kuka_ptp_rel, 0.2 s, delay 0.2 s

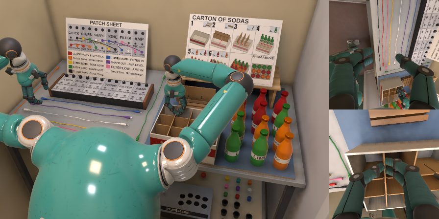R joints 129 61 -92 102 -73 86 -22, 495 -137 115, -2 -7 -100, -3 -100 7, 0, tips 0 -6 145, 12 8 146, -12 8 146. L joints 145 124 -69 136 -56 106 46, 292 353 278, 28 -2 -96, 96 -4 28, 49, tips 0 34 145, 12 -32 147, -12 -33 146. Torso joints 391. Base. Camera -503 -353 955, 75 20 -63, 25 -97 -2

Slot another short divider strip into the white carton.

R: GRIP(2.7)
R: SET_thumb({thumb_x 0.0, thumb_y -5.7, thumb_z 1.4})
R: SET_index({index_x 0.0, index_y 5.4, index_z 1.4})
R: SET_middle({middle_x 0.0, middle_y 5.4, middle_z 1.3})
L: GRIP(49.7)
